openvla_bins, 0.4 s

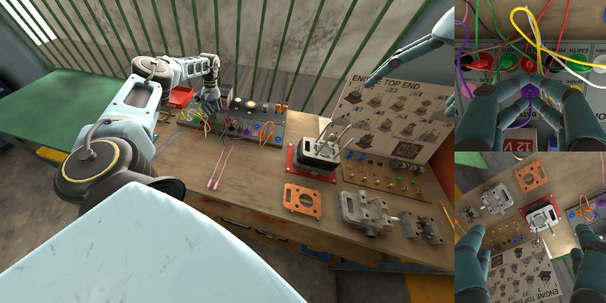R 354 -118 299, 0 59 81, -74 -55 40, 112, tips 19 -66 131, 19 66 131, -19 66 131, -19 -66 131. L -76 -192 770, -2 71 70, -95 -22 20, 0, tips 18 7 130, 19 -8 130, -19 -9 130, -19 9 131. Base. Head 43 54. Camera 1399, 0 -59 -81

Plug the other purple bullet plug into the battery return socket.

128 128 128 128 128 128 255 128 128 128 128 128 128 128 128 128 128 128 128 128 123 121 159 129 127 31 128 131 128 128 124 128 128 124 129 128 133 128 128 128 128 128 128
